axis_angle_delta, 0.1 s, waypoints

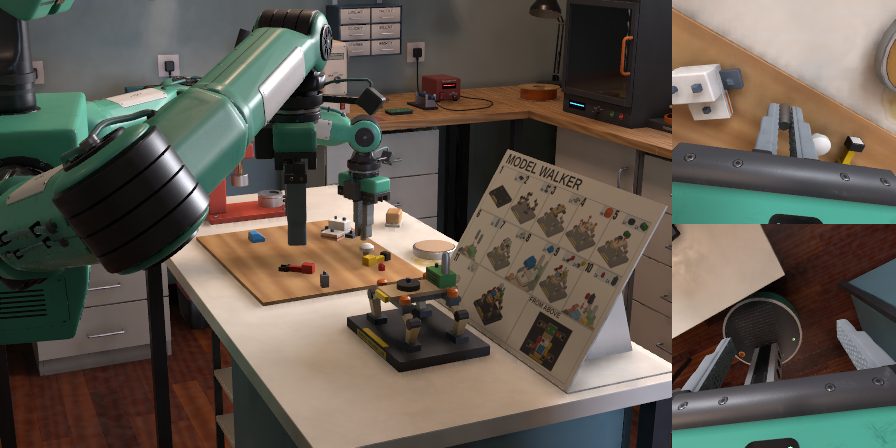R 398 -297 1111, 0 0 -100, -14 -99 0, 110. L 680 507 840, -1 -1 -100, 51 -86 0, 12. Base. Camera 215 -1369 1425, 20 94 -28, 98 -21 -1

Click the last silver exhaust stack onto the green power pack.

right position: 0.0 -0.1 0.0; rotation: 0.89 -0.46 -0.01 0.1
left position: 0.0 -1.0 3.3; rotation: 0.76 -0.62 0.20 0.1; gripper: 0.0
base: 0.0 0.0 -0.1
